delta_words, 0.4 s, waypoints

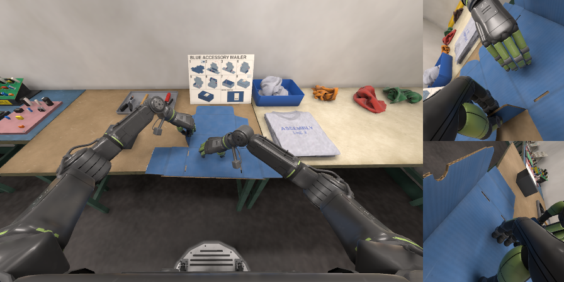R 6 566 413, -1 96 29, -100 -3 6, 70, tips 13 5 124, 21 92 125, 4 89 125, -12 90 122, -27 91 108. L -116 519 511, -1 97 25, -100 0 -2, 0, tips 15 -37 124, 21 -49 123, 5 -50 125, -13 -50 122, -27 -49 109. Base. Head 0 48. Camera 583, 0 74 67, 100 0 0

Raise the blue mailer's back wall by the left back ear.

R right 3 down 9 near 2 tipright 1 close 1t502501500i500497500m500500500r500500500l500500500 L right 4 up 12 near 38 tipaway 0t503471486i499509495m500509495r501507497l500500500 B500500500
